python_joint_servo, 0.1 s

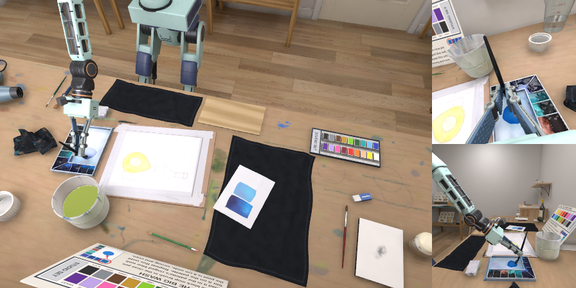R joints 18 55 19 97 -6 -20 -15, 761 -10 72, 78 10 -62, 12 -99 -1, 8. Torso joints 326. Base. Camera 1143 615 936, -52 -17 -84, -28 96 -2
arm.servo_j([0.321, 0.957, 0.328, 1.690, -0.096, -0.345, -0.266])
arm.gripper.move(0.008)
torso.move(0.326)
base.move(0.000, 0.000, 0.000)

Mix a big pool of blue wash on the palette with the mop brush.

arm.servo_j([0.288, 0.943, 0.310, 1.716, -0.064, -0.368, -0.268])
arm.gripper.move(0.000)
